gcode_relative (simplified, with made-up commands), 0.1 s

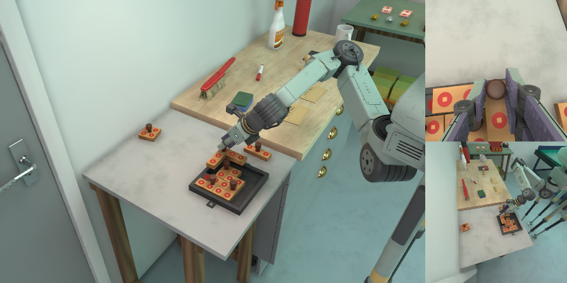R 652 176 79, 60 5 -80, 8 -100 0, 21. Base. Camera 40 833 830, 55 -54 -64, -70 -71 0

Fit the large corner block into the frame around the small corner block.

G91 G1 X-0.4 Y0.0 Z-5.9 A0.0 B0.0 C0.0 S0.0
